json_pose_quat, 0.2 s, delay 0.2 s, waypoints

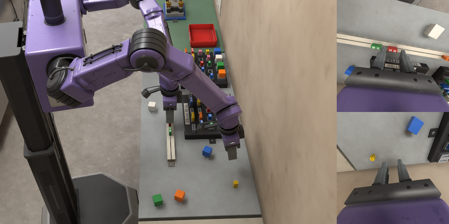R 559 -356 955, 17 -2 -99, 11 99 0, 28. L 399 -107 923, 0 0 -100, 18 98 0, 39. Base. Camera 176 -1152 1987, 15 70 -70, 98 -21 -1
{"right": {"position": [0.559, -0.356, 0.955], "rotation": [0.086, 0.054, 0.995, -0.003], "gripper": 0.028}, "left": {"position": [0.399, -0.107, 0.923], "rotation": [0.000, -0.091, -0.996, -0.001], "gripper": 0.039}, "base": [0.000, 0.000, 0.000]}

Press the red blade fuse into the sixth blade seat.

{"right": {"position": [0.559, -0.416, 0.933], "rotation": [0.107, 0.050, 0.993, -0.006]}, "left": {"rotation": [0.001, -0.091, -0.996, -0.002]}}
